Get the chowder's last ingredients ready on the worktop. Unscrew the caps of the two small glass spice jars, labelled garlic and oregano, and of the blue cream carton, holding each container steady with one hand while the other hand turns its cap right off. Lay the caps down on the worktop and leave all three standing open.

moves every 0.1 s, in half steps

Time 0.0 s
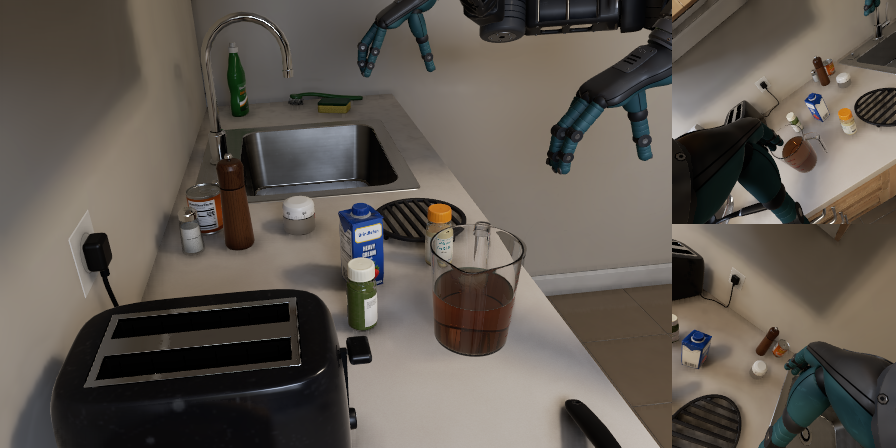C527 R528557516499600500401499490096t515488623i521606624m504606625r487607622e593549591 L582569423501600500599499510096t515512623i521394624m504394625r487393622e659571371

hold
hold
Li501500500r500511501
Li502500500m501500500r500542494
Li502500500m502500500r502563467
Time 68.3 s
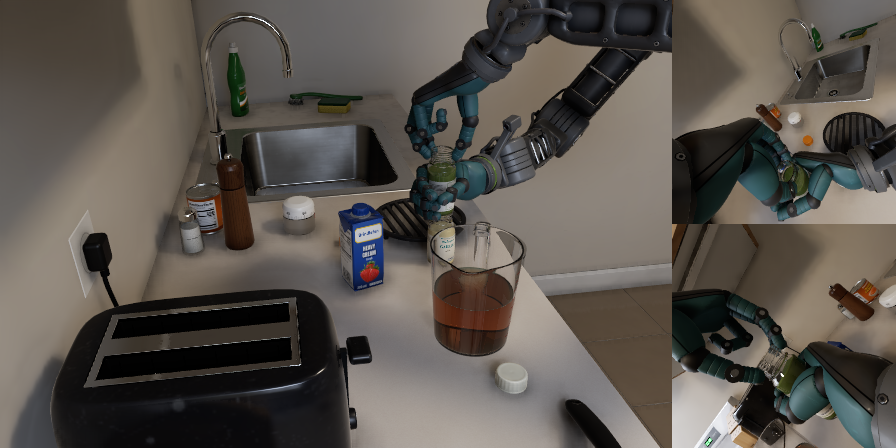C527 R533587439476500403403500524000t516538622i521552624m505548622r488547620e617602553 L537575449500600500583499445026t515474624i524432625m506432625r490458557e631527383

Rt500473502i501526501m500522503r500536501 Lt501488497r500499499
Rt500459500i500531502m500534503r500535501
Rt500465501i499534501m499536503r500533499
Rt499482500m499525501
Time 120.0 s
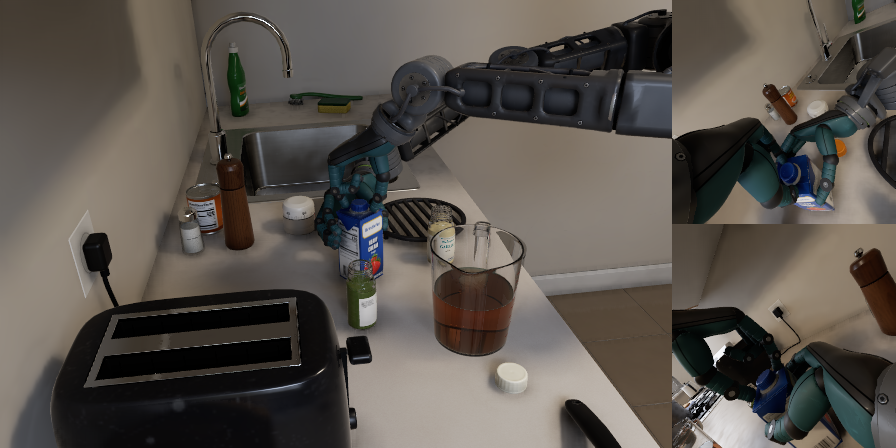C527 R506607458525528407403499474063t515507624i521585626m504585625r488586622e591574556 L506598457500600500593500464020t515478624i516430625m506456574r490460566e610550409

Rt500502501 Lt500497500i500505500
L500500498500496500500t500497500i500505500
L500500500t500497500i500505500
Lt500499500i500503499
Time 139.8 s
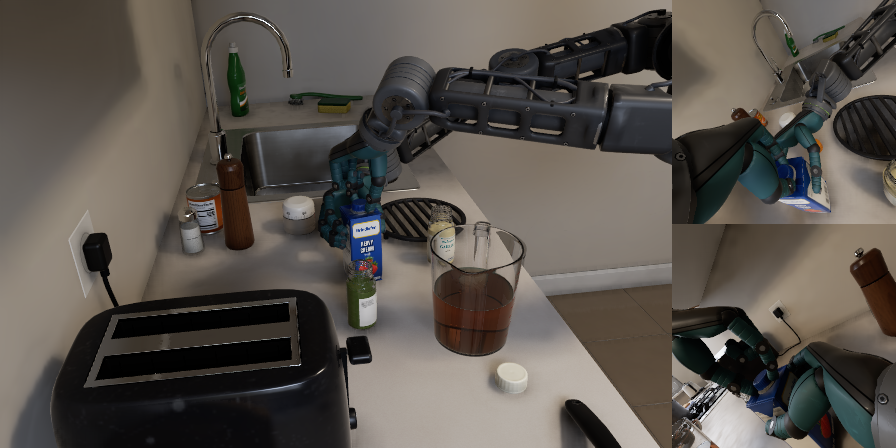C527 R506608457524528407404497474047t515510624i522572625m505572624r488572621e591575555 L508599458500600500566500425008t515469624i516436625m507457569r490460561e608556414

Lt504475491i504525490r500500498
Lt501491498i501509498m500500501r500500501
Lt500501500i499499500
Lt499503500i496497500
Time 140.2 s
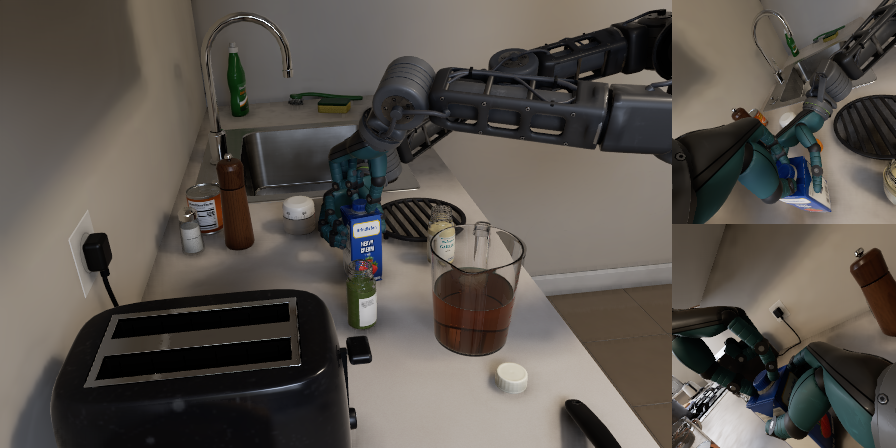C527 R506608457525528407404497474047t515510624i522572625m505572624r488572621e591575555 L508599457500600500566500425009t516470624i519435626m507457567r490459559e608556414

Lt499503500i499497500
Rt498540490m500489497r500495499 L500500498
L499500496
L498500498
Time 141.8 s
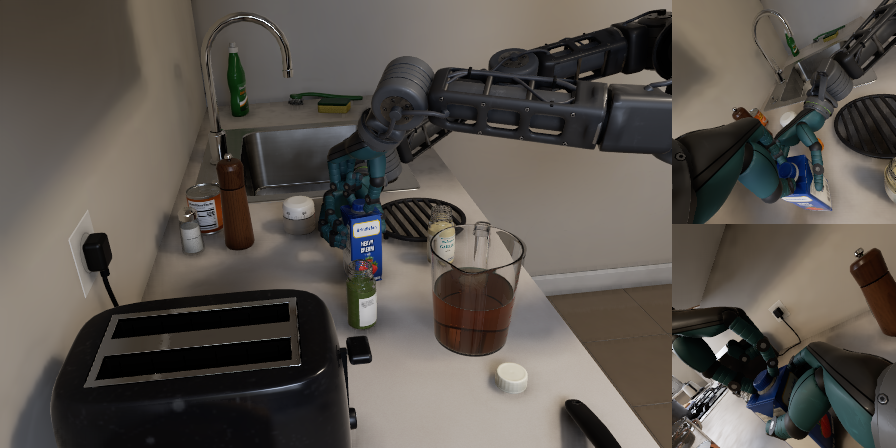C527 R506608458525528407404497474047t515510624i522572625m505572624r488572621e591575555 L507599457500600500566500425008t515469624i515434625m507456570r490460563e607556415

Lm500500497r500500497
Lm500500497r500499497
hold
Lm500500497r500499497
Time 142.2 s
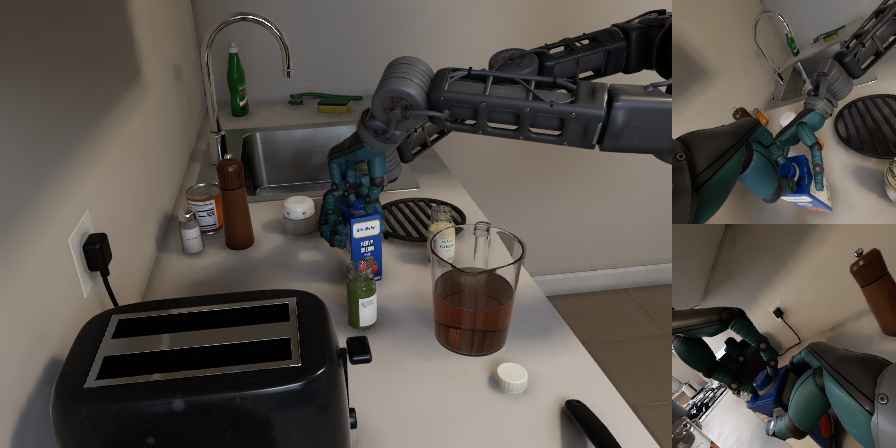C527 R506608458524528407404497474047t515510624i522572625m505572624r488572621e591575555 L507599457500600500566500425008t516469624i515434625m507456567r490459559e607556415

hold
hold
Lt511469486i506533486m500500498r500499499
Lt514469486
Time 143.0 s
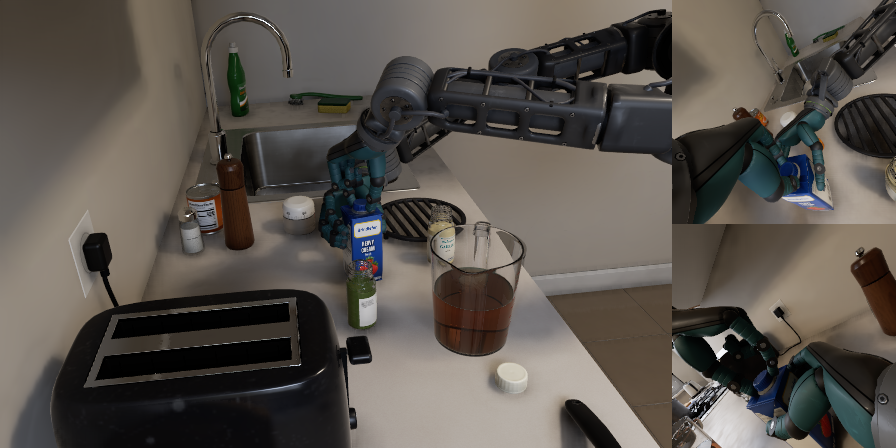C527 R506608458525528407404497473047t514510624i522571625m505572624r488572622e591575555 L507599457500600500565500424009t521469624i515435625m507456563r490458556e607556415

hold
hold
hold
L504500503500484498500
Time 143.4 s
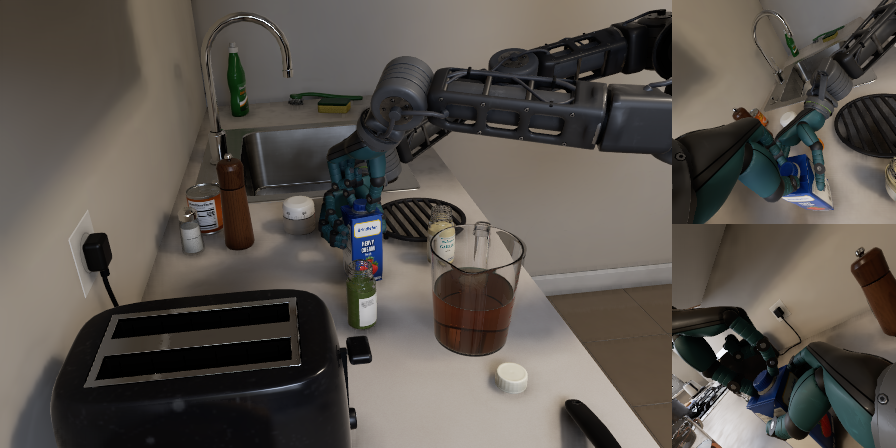C527 R506608458525528407404497473047t514510624i522571625m505572624r488572622e591575555 L507599457500600500565500424009t521469624i515435625m507456563r490458556e607556415

L504500503500468498500
L506500503500460500500
L506502503500458500500
L504502503500458500500
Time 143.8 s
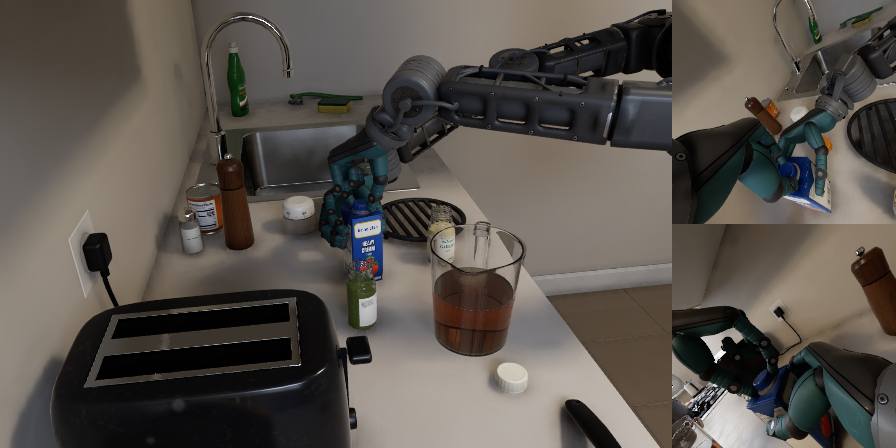C527 R506608458525528407404497473047t514510624i522572625m505572624r488572622e591575555 L507599457500600500581500441009t518469624i516435625m507456563r490458556e610553410

Rt500540490 L504502503500458498500
L504502503500458500500e507468493
L505502507500458500500
L505502507500458500500
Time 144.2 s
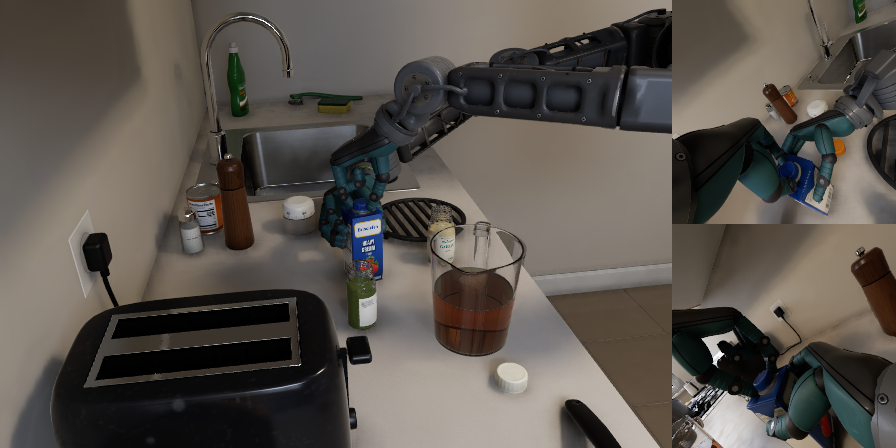C527 R506608458526528407404497473047t514510624i522571625m505572624r488572622e591575555 L507598456500600499594500466008t516469624i516435625m507456563r490458556e611548408

L505502507500460498500
L505502505500472498500
hold
R506512491t503541491m499491498
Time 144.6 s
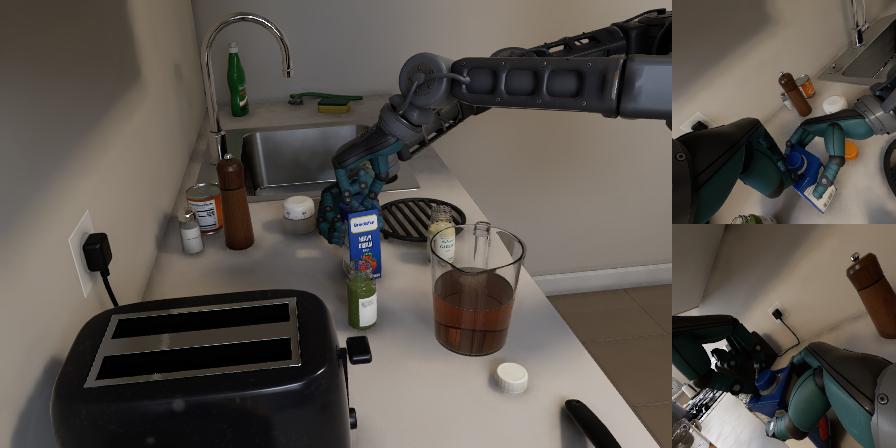C527 R504608460524528407403497474047t516510624i522572625m505572624r488572622e591575556 L508599456500600499599499484000t525456620i518454618m507456563r490458556e612545408

R513512484 L502500511t503481490
hold
hold
L503498507
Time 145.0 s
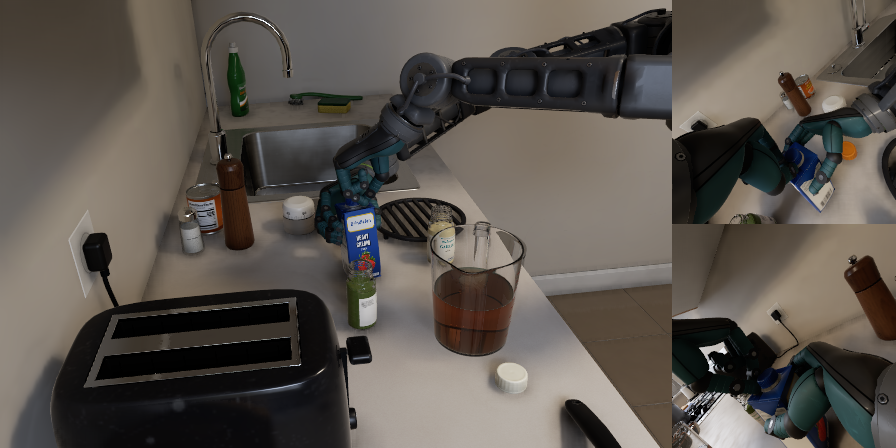C527 R504608460524528407403497475047t517510624i522572625m504572625r488572622e591575556 L508599456500600499599500485000t528454619i519456617m507456563r490458556e612545408

L506494503
L506488499
L506482499
L504476501
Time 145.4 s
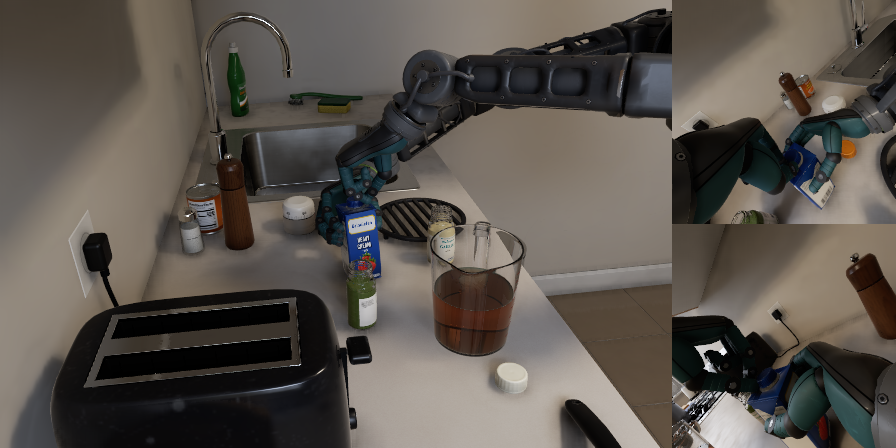C527 R505608459524528407403497474047t517511624i522573625m504573625r488572622e591575555 L509597455501600499599499484000t529453619i519456617m507456563r490458556e612545407

Rt500538491i499477494m501488497 L502474502
L500478502
L500482502
R502510500 L500490500
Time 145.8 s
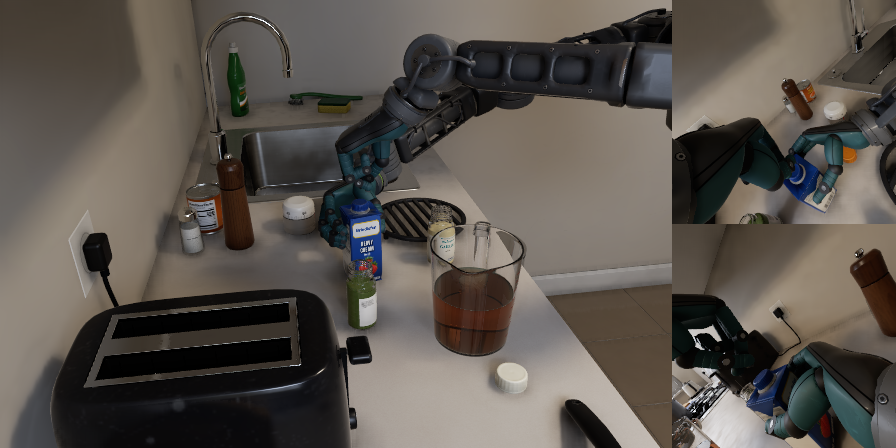C527 R506608458524528407404497474047t516511624i522572625m505572625r488572622e591575555 L509592456500600500599500484000t531444614i519458615m507456563r490458556e612543408

hold
L502500500
hold
R504510501 Lt489501503i500497503m499503501r500502504
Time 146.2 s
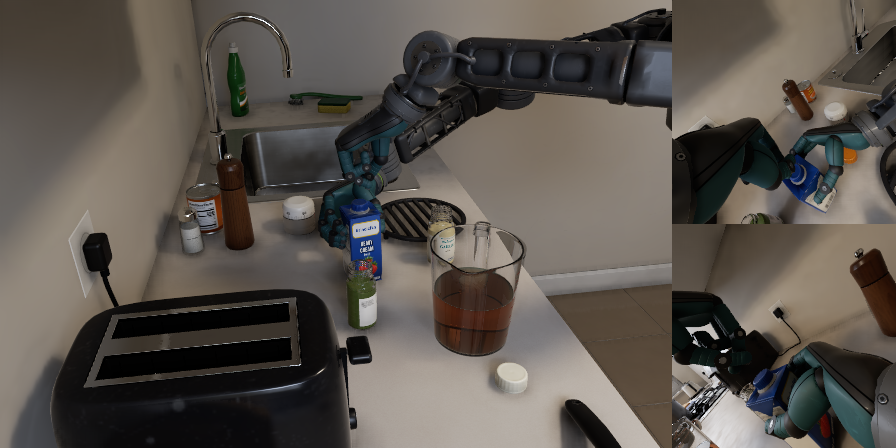C527 R506608458524528407404497474047t516510624i522572625m505572625r488572621e591575555 L509592456500600500599500484000t531444614i519458615m507456563r490458556e613543408

Lt484524511i500487507r500501507
Lt487525509i501486506r500501507
Li501486506m499501500r499500507
Lt487521506i501486506r498500507
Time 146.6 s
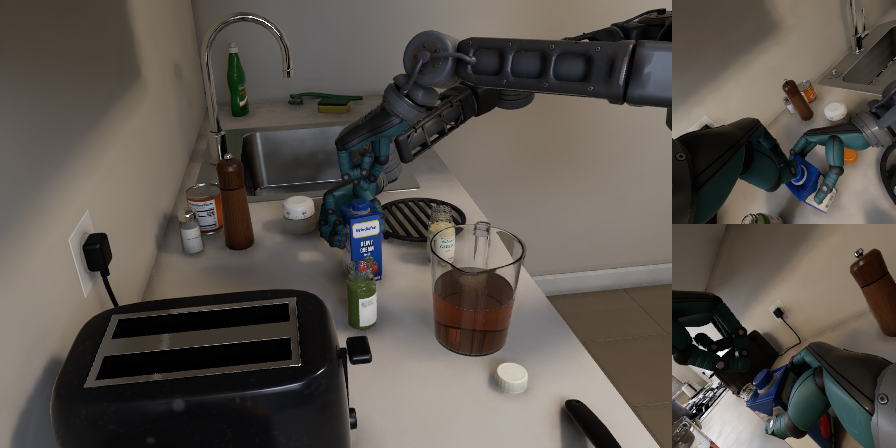C527 R506608458524528407404497474047t516510624i522572625m505572625r488572621e591575555 L509592456500600500599500484000t529452618i520453620m506459564r490459564e613543408

Lt487523506i501486505r498499508
Lt491519502i500489502r499498508
Li500490501r500498508
Lt499506500i500489501r500497508
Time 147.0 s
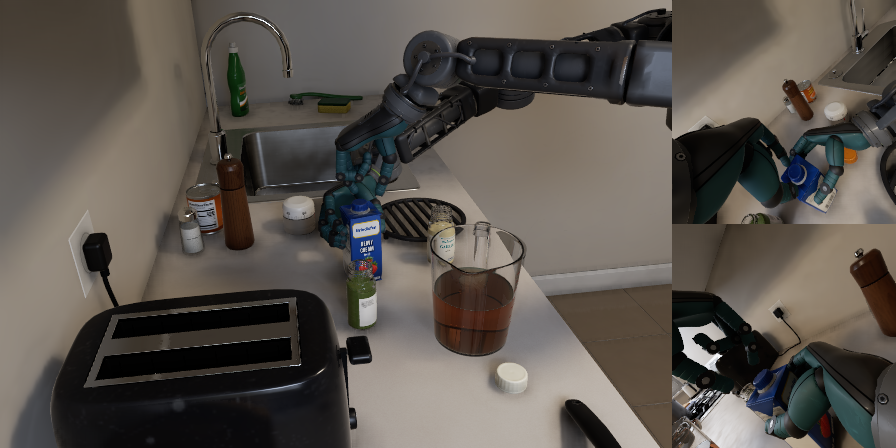C527 R506608458524528407404497474047t516510624i522572625m505572625r488572621e591575555 L509592456500600500599500484016t515478624i520435625m505460564r488458575e613543408

Li501488501r500496508
Li501488500r500496508
Li501488500r500495508
Li500490499r500494508
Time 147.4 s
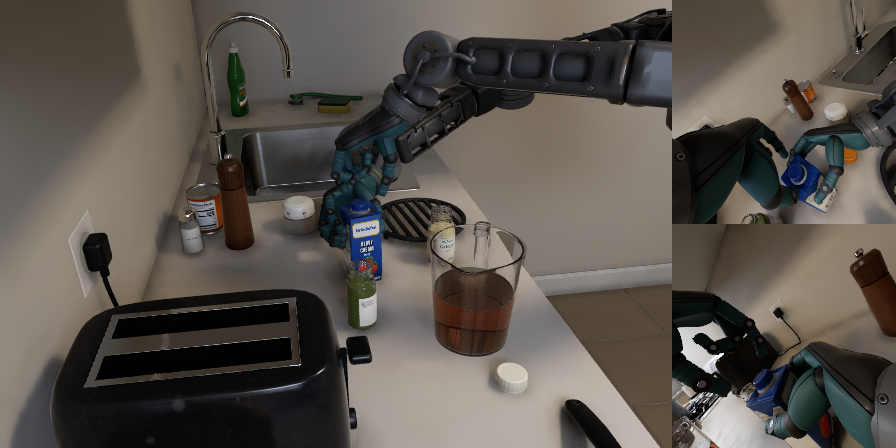C527 R506608458524528407404497474047t516510624i522572625m505572625r488572621e591575555 L509592455500600500599500484026t515480624i521420626m505460564r488453585e613543408

L502500500498502502500r501494507
L501496496489514504500i500497500r500493507
L499490492478526508500r500492507e502490500
L498490487468536510500r500492507e504486501
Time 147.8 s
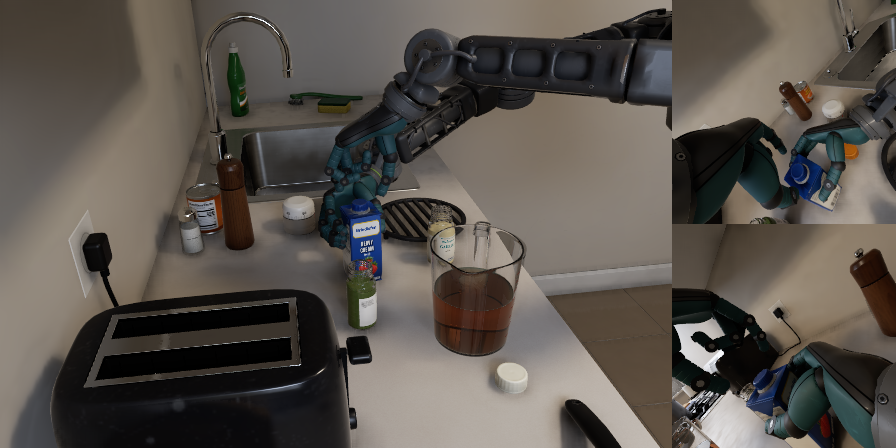C527 R506608458524528407404497474047t516510624i522572625m505572625r488572621e591575555 L508591455498600495598501478029t515480624i521413625m505460564r488446594e613542408

L498490487461542511500r500491506e504488501
L497494485457546513500r500493505e504490499
L495492485455550514500r500495505e505490497
L493492484450554516500r500497504
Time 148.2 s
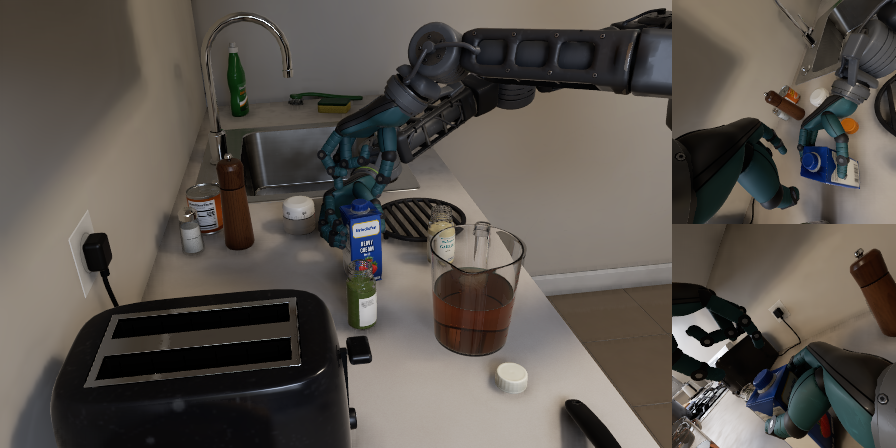C527 R506608458524528407404497474047t516510624i522572625m505572625r488572621e591575555 L507588450482593467584498446029t515480624i521413626m505460564r488435603e614540407

L491492484447556515500r500498504
L490492486440558516500r500498504
L488490486438560515500r500497504
L488490488436562515500r500497504e507488497
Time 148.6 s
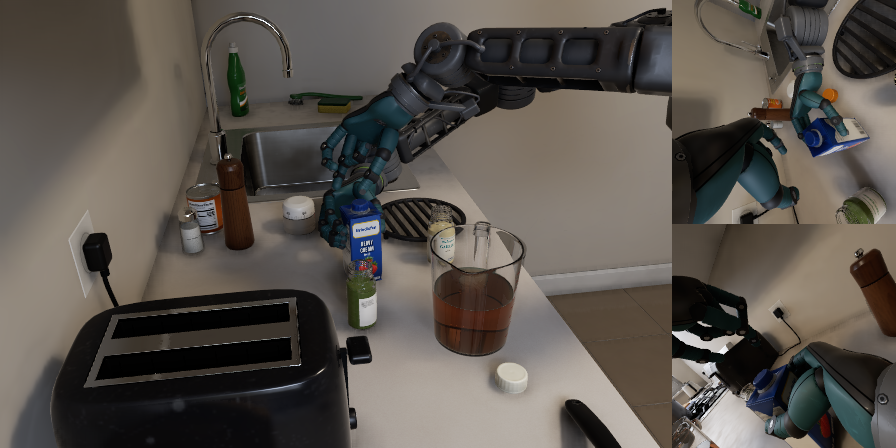C527 R506608458524528407404497474047t516510624i522572625m505572625r488572621e591575555 L503585447454571446557477421029t515480624i521413626m505460564r488432608e614539407

R502512500 L487488492434562517500r500497503e507486497
L486488498434560517500r500497503e506486499
R504510501 L488488500434560515500r500497503
L489488504432558514500r500497503
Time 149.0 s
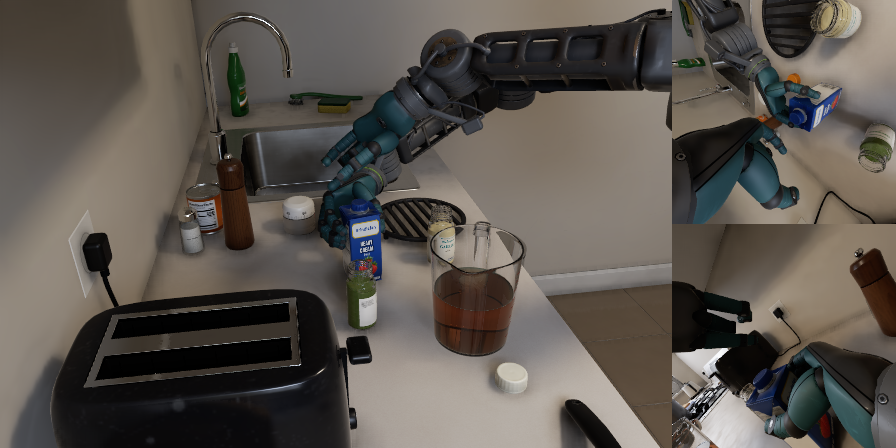C527 R506608458524528407404497474047t517510624i522572625m505572625r488572621e591575555 L499582445428543446530448420029t515480624i521413626m505460564r488428612e616536406

L490490508432558514500r500496503
L491494515434556515500r500496503e504488501
L493496515438552515500r499496503e504486501
L495498517441548514500r499496503e504486503
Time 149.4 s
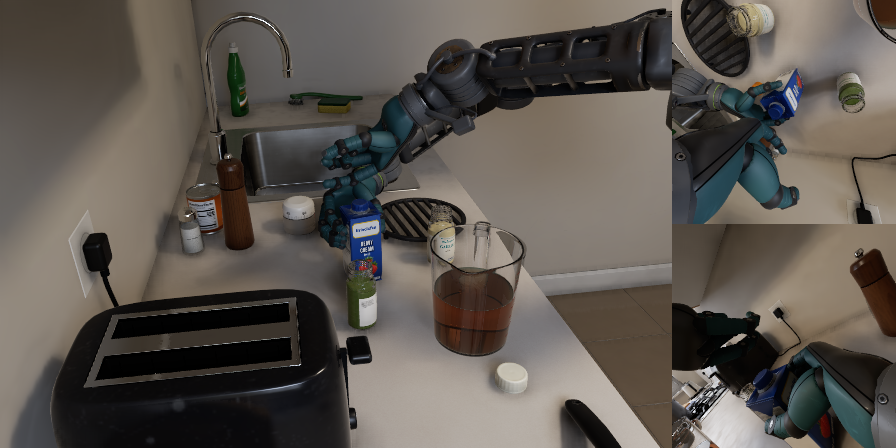C527 R506608458524528407404497474047t516510624i522572625m505572625r488572621e591575555 L496578449405510471507415449029t515480624i521413626m505460564r488422616e617534406

L497502518443546512500r500496502
L498502520447542513500r500496502
L502506521451538512500r500496502
L503510519457534511500r500496502
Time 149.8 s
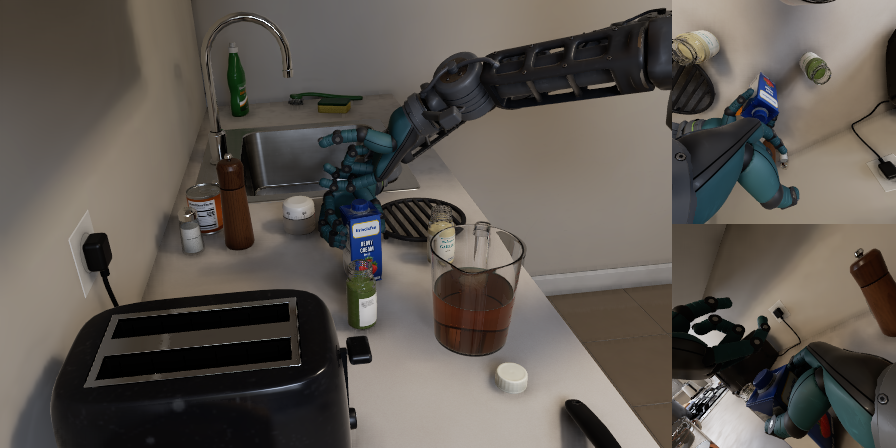C527 R506608458524528407404497474047t516510624i522572625m505572625r488572621e591575555 L495578454400495500505402483029t515480624i521413626m505460564r488417620e617532406

L503514515464528508500r500496502e499512494
L503510509479516504500e499516492
L504506503492506501500
Rt502539490i498477493m500489496r500496500 L502500502
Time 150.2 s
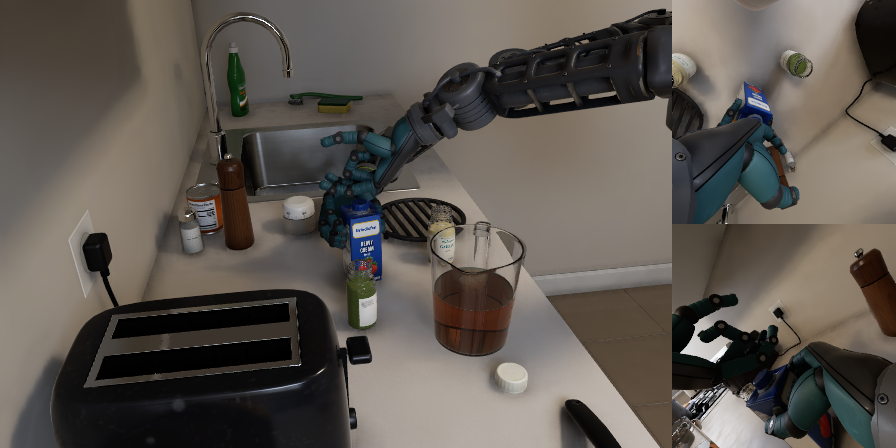C527 R506608458524528407404497474047t516510624i522572625m505572625r488572621e591575555 L496580457401493514507400499029t515480624i521413626m505460564r488413621e617534405

hold
L502502500502500502500
Rm500489497r500495499 L502506498505500505500
L503512496509498508500
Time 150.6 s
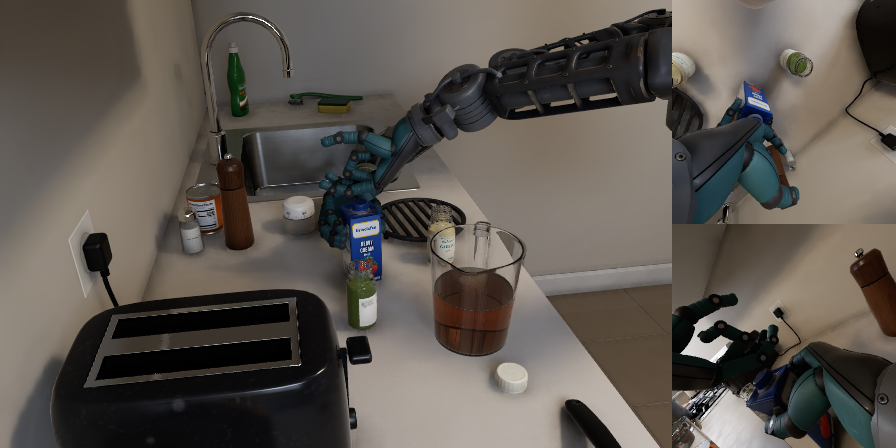C527 R506608458524528407404497474047t517510624i522572625m505572624r488572622e591575555 L496580457401492514508400499029t515480624i521413626m505460564r488413621e617535404

L505514495512498510500
L505514495512498512500
L505512495512500512500
L505512497508500510500
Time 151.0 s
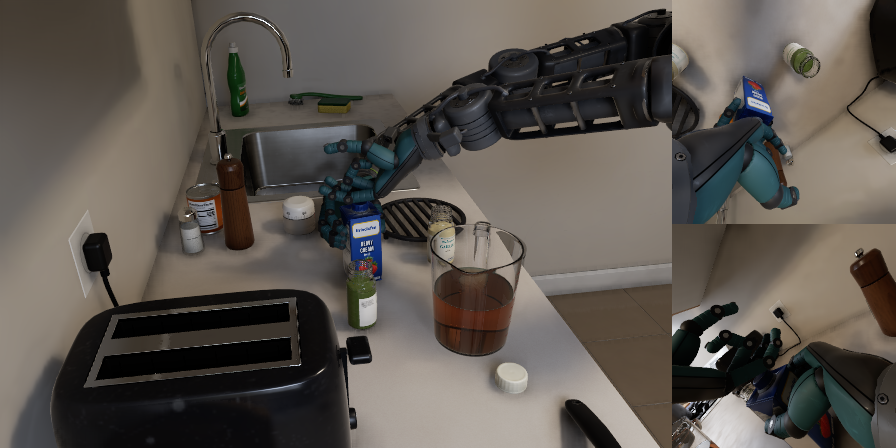C527 R506608458524528407404497474047t517510624i522572625m505572624r488572622e591575555 L496582456402483512516402490029t515480624i521413626m505460564r488413621e617541400

L504510499503500505500
L502510500
L502510502
L502512500
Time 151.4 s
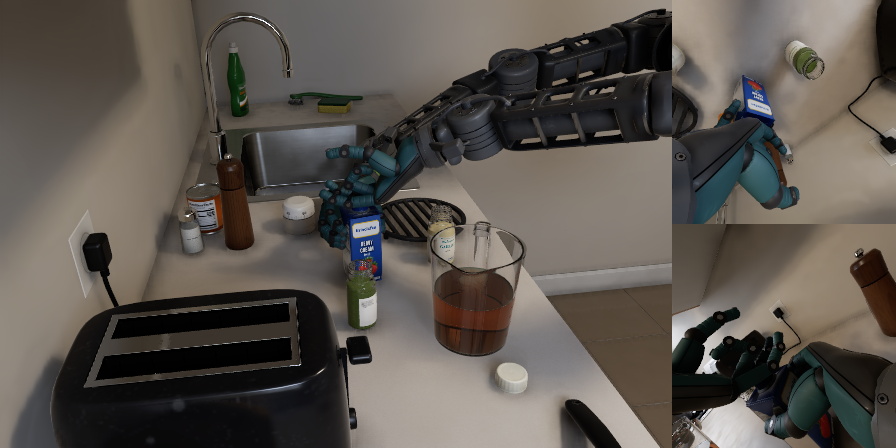C527 R506608458524528407404497474047t517510624i522572625m505572624r488572622e591575555 L497584455403480512518402489029t515480624i521413626m505460564r488413621e617544399

L502512500
L502514500
R504512501 L502516502i500498499r500499500
L504518503i500496499
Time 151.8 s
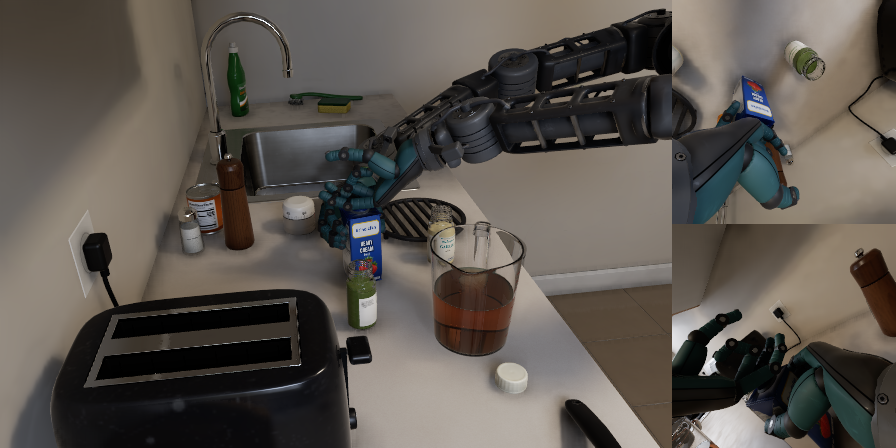C527 R506608458524528407404497474047t517510624i522572625m505572624r488572622e591575555 L496585455403480512518402489027t515480624i521416626m505460564r487413622e617544399

L504502501i500493498r500498500
Li499490498r500498500
L504502503i498490498r500498500
Li498493500r501499500
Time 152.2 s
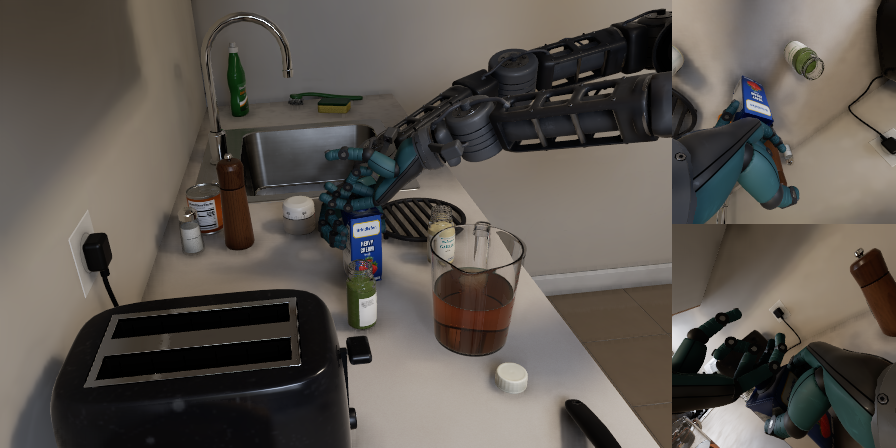C527 R506608458524528407404497474047t517510624i522572625m505572624r488572622e591576555 L496584455403481512518402489030t515480624i521410624m505460564r487411622e617544399

Li498500501r501501500
Li499506502r502503500
Li499509502r502503500
L504512503
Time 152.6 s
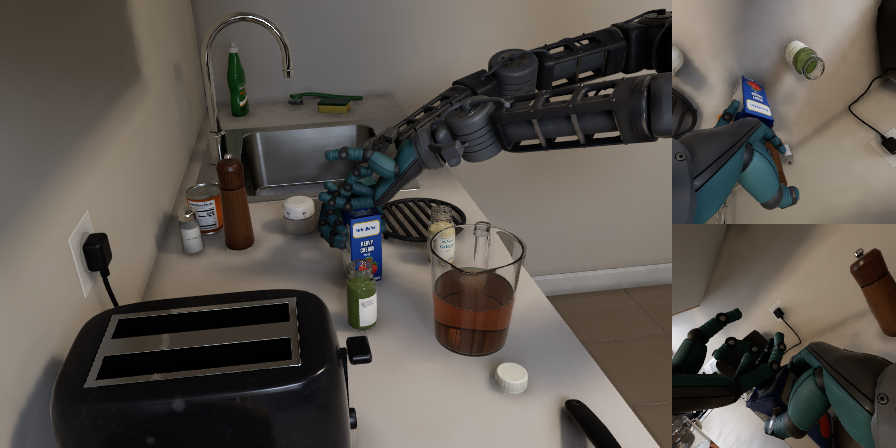C527 R506608458524528407404497474047t517510624i522572625m505572624r488572622e591576555 L496585455403481512518402489029t515480624i520413626m505460564r488414622e617544399

L504516501i500504501
L504520501i500503500r499497499
L504524501r498495499
L504528501i500498500r497493499
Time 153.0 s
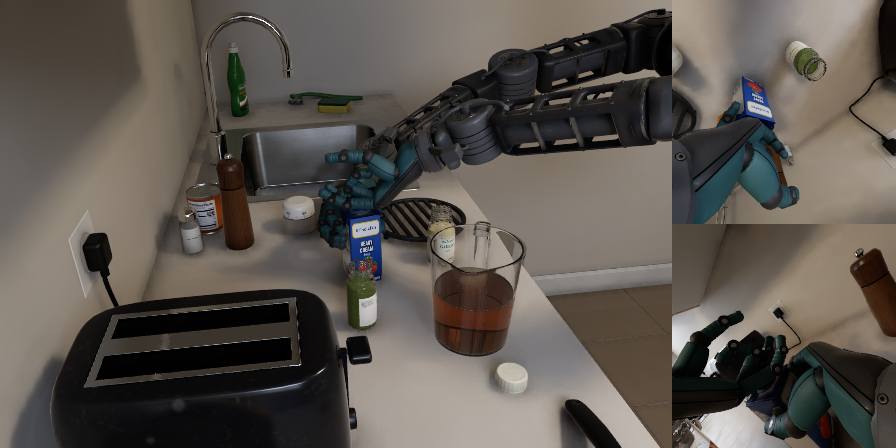C527 R505608458524528407404497474047t517510624i522572625m505572624r488572622e591575555 L496586455403481512518402489024t515480624i520422627m505460564r487413621e617545399

L504528503r497494500
L506526503r499496500
Lr502500501
Lm501499502r505505501
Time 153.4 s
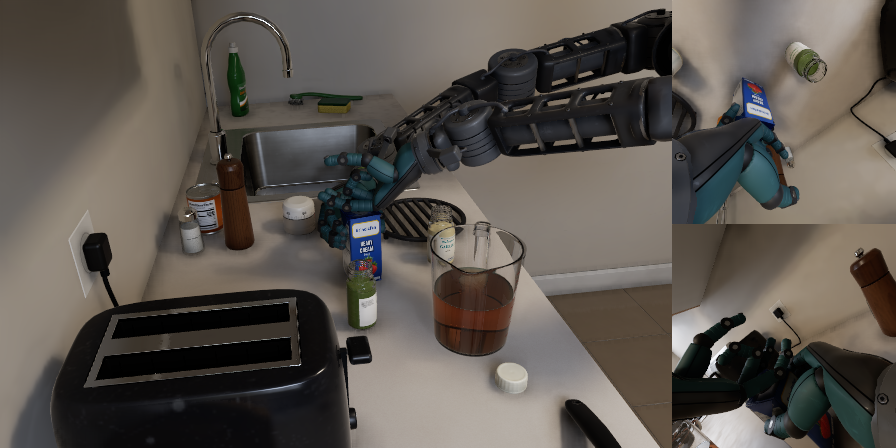C527 R505608458524528407404497474047t517510624i522572625m505572624r488572622e591575555 L496587455402482512517402489024t515480624i520421627m505460563r485408621e617545399

Lr507509501
Li500511498m501498503r504511500
Li500514499m500498503r500513500
Lr497511501
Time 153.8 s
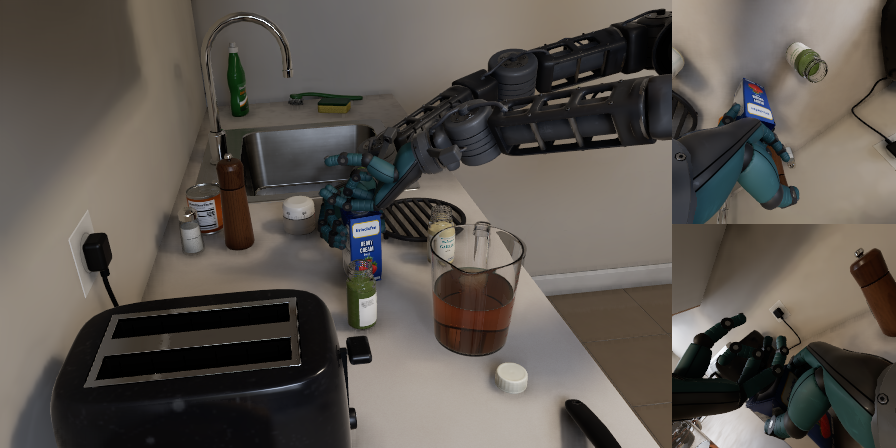C527 R506608458524528407404497474047t517510624i522572625m505572624r488572622e591576555 L496587455402482513516402488021t515480624i521428626m506460564r488417622e617544399

Li500506499m499498503r496508501
Li500504499r498506500
Li500502499m499499502r499504500
Lm499500501
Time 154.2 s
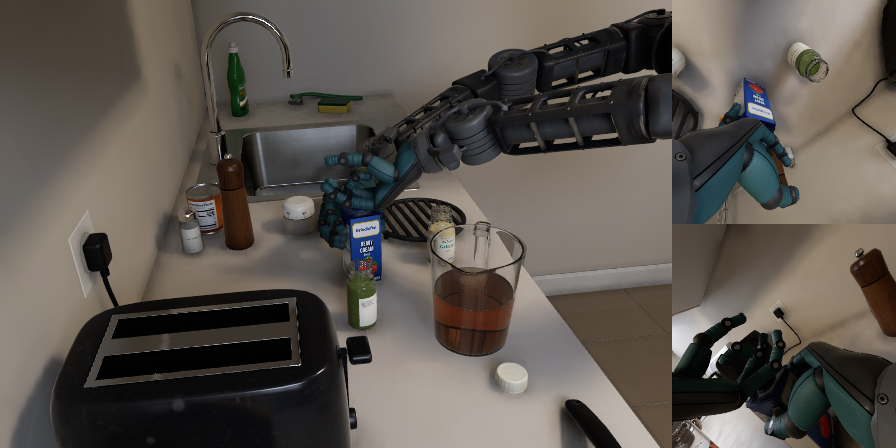C527 R506608458524528407404497474047t517510624i522572625m505572624r488572622e591576555 L496587455402483513516402488017t515480624i521437625m505459565r484428623e617544400

hold
Lm500501500
Lm502500500
Lm503500500
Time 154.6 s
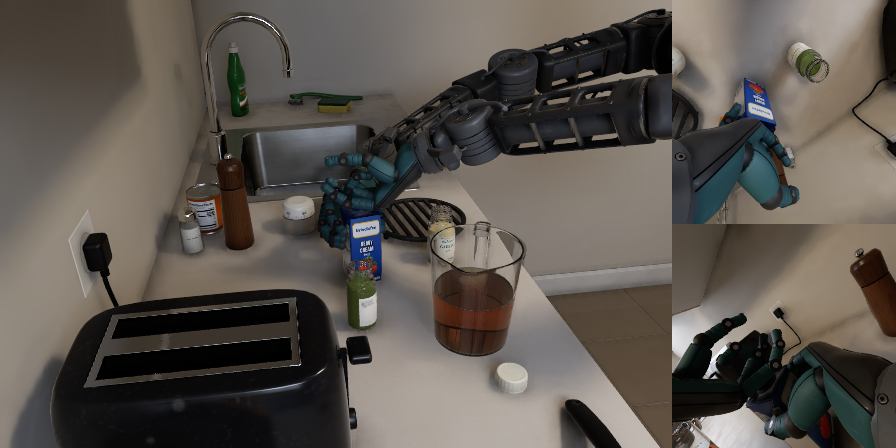C527 R506608458524528407404497474047t517510624i522572625m505572624r488572622e591576555 L496587455402483512516402488016t515480624i521438625m505461563r484429623e617544400

Lm503498501
Lm501497503
L504504503500500500500m499496504
L504504503498500500500m497497505
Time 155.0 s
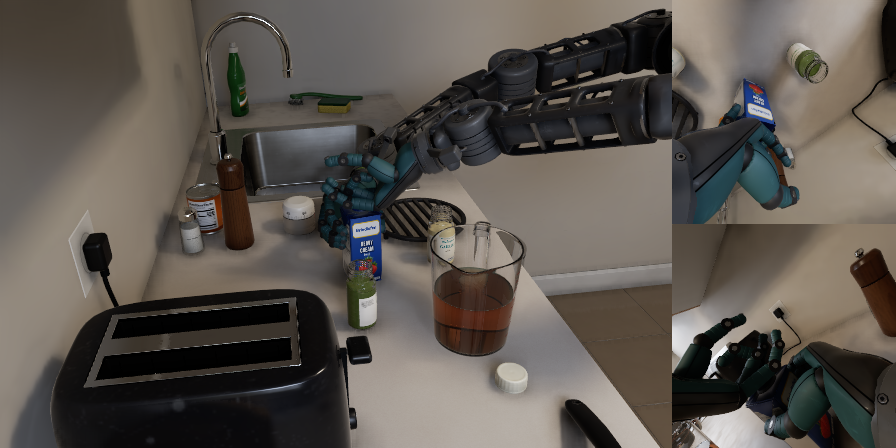C527 R506608458524528407404497474047t517510624i522572625m505572624r488572622e591576555 L496587455402484513515402488017t515480624i521438625m507459564r484429623e617543400

L503506505496502499500m497498504
L501510504492506490500m497501501
Rt501540491m500490498 L501512506487510479500m498503499e496466524
L501514508484512475500i500501500m499504496e493474525
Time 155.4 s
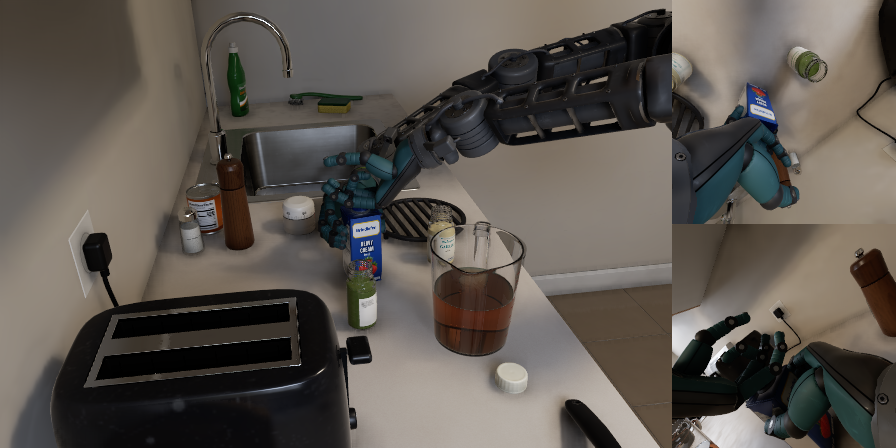C527 R506608458524528407404496474047t517510624i522572625m505572624r488572622e591576555 L496587456402490516509401492017t515480624i521438625m504458567r484429623e617539403

L500514510485512473500i500503499m502503495e490494521
L502518513485514471500i500505498m502500498e487508518
L504522513487514471500i500506498e485516518
R504512501 L504518509491508480500i500506498
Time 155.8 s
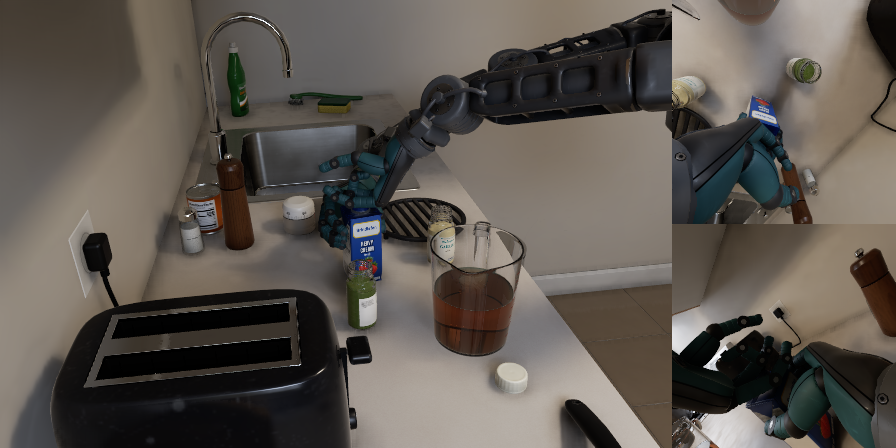C527 R506608458524528407404497474047t516509624i522571625m505572625r488572622e591576555 L495591458404513526487401504011t515480624i521447622m505461563r484429623e614539407

Li500505498m500499501
L507510505500500498500i500504498r499502500
R504512501 Li500504498r499503500
Li500504498m501500501r499505500
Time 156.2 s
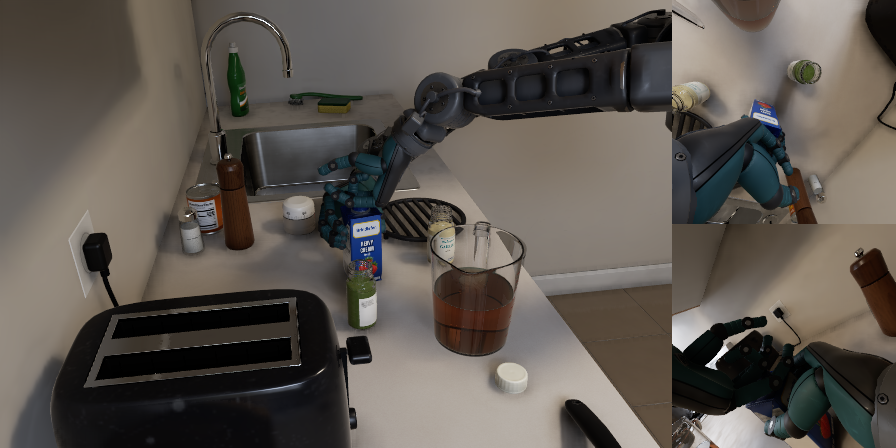C527 R506608458524528407404497474047t516509624i522571625m505571625r488572622e591576555 L496592459405518527484402506008t515480624i521454620m505460563r484432623e614540407

L506508503i499506496m501499501
L504512499i499506496m501499502
L503518494m501498502
L502524490m500498503
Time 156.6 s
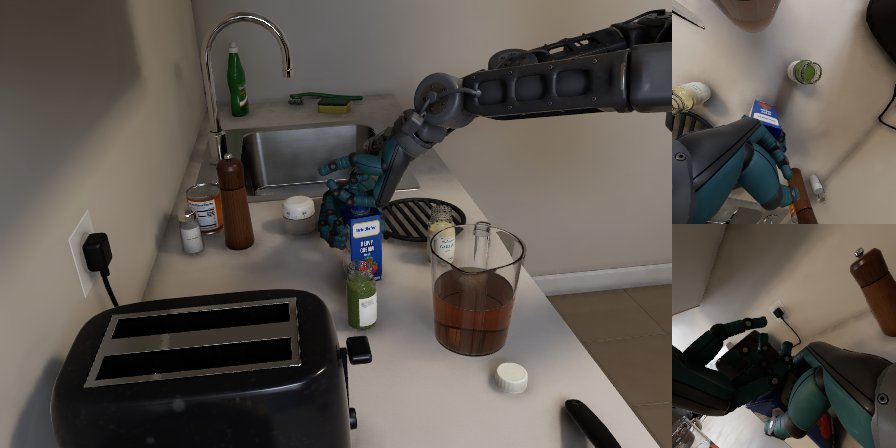C527 R505608458525528407404497474047t516509624i522571625m505571625r488572622e591576555 L496592459405518527483402506005t515480624i520461615m506460563r483436623e614540407

L502530490m500498504
L502534490m498497505
L502540490
L502544490m497497505
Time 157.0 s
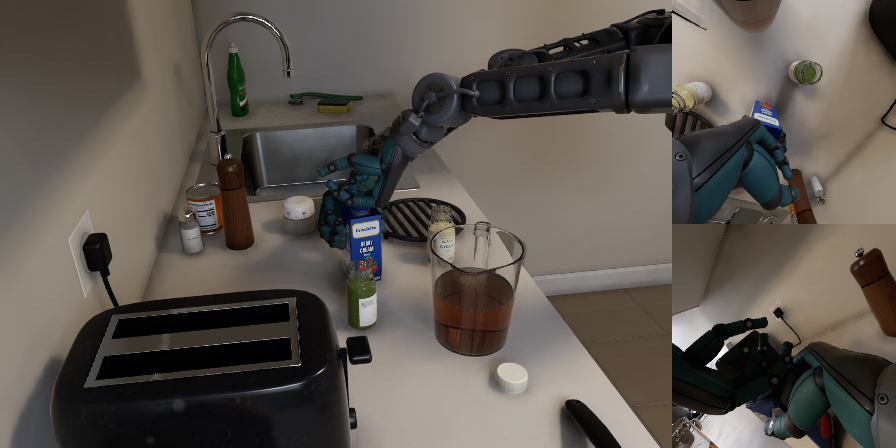C527 R505608457524528407404497474047t516509624i522571625m505571625r488572622e591576555 L495592459406520527481402505004t515480624i520461615m505460563r483436623e613541407

L504548491
L504548491m499497505
L502550488i500502499m501497505
Li500504497m503497505
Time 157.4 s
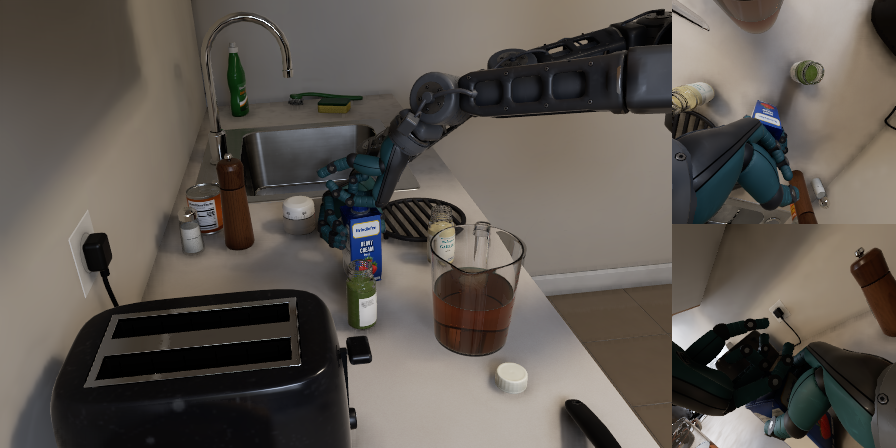C527 R505608457525528407404497473047t516509625i522571625m505571625r488571622e591576555 L495593459406521527479402505004t515480624i520462614m504460562r483436623e613541408

Li500505496
Li500505496m503497506
L504548491
Lm499498506
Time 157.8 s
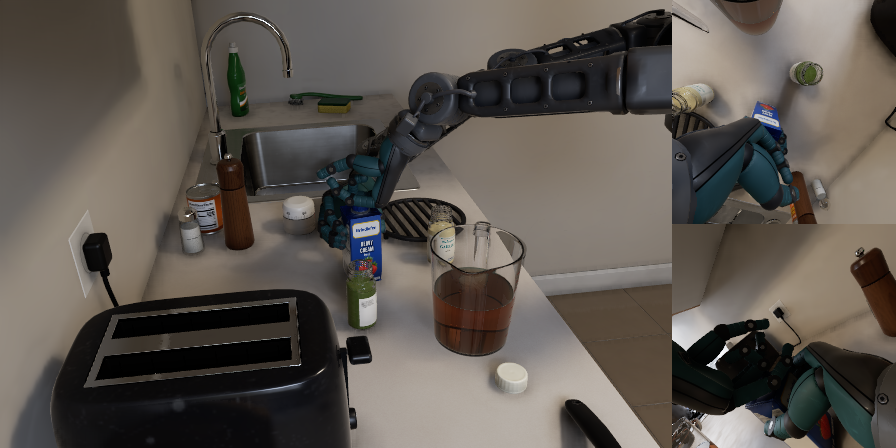C527 R505608457525528407404497473047t516509625i522571625m505571625r488571622e591576555 L495593458406522527478403505001t515480624i520468610m508461562r483436623e613542408

L503550492m497497505
hold
Lm497496504
Lm497496504
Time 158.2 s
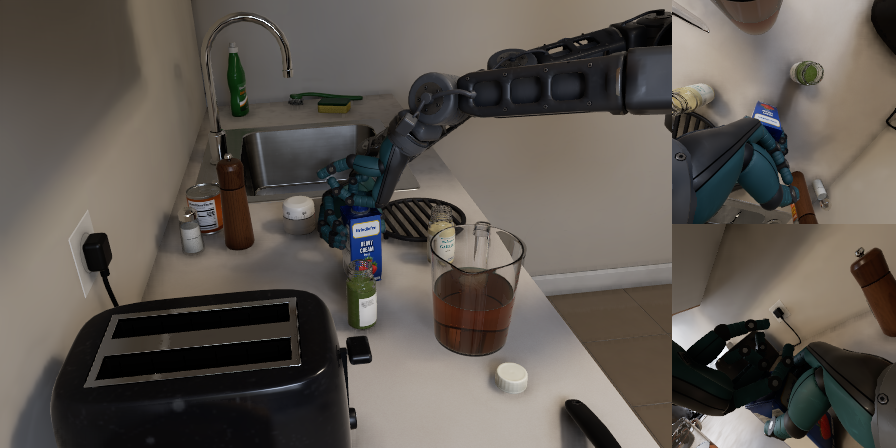C527 R505608457525528407404497473047t516509625i522571625m505571625r488571622e591576555 L495593459407522528478403505001t515480624i520468610m506461561r483436623e613542408

Lm497496504
Lm499497505
R506514503 Lm501498505
Lm503499506
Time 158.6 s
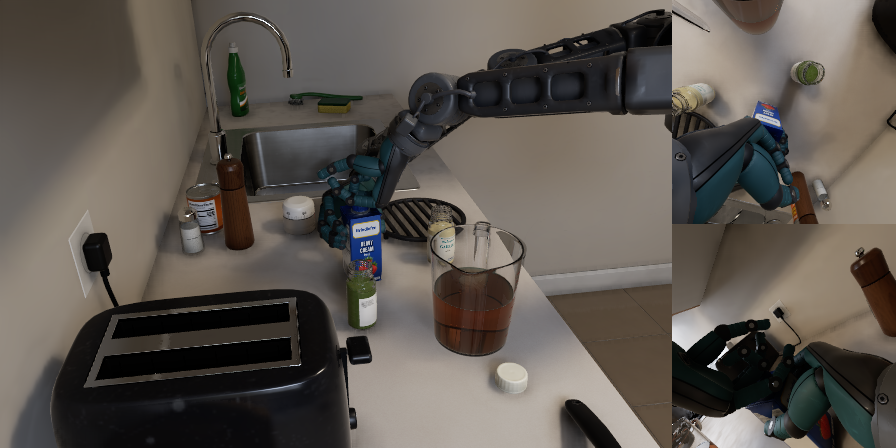C527 R505608457525528407404497473047t516509625i522571625m505571625r488571622e591576555 L495593459407523528478403505001t515480624i520468610m503461560r483436623e613542408

Lm503499507
L502548488498496514500m503499507
L503548484500486512500m503498506
L504548480500474512500m501497505r500501500
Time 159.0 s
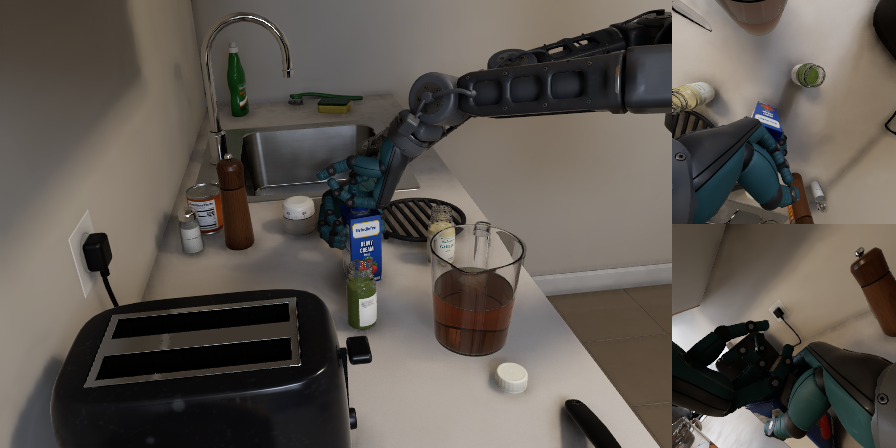C527 R505608457525528407404497473047t516509625i522570625m505571625r488571622e591576555 L495593458405523523478403503000t515480624i520468610m509463560r483437623e613541408

L504548480499468514500m498496504r500503499
L504550480498468514500m496495503r500505499
L504550480498468512500m496495503
L506550479498466512500m497496504r500503500
